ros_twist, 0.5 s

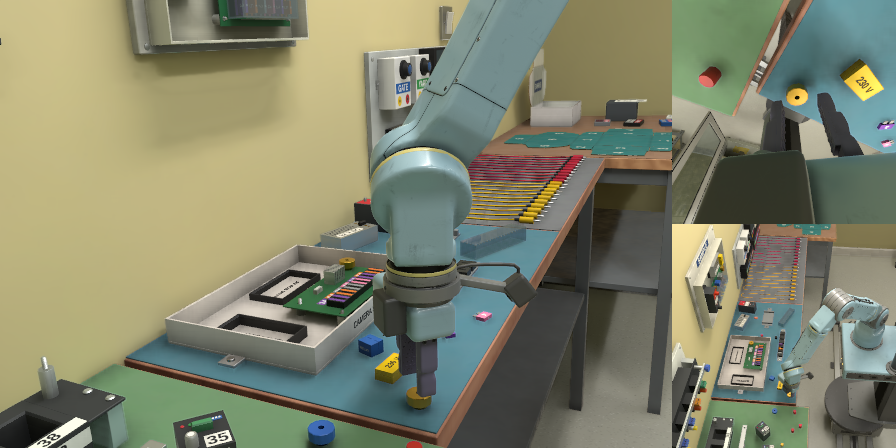R 423 353 33, 0 0 -100, 71 -71 0, 34. Base. Camera 230 855 342, 47 -84 -27, -88 -47 -6

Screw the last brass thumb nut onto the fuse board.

twist: {linear: {x: 0.002, y: -0.005, z: -0.036}, angular: {x: 0.00, y: 0.00, z: 0.00}}
gripper: {position: 0.034}
cmd_vel: {linear: {x: 0.000, y: 0.000}, angular: {z: 0.000}}
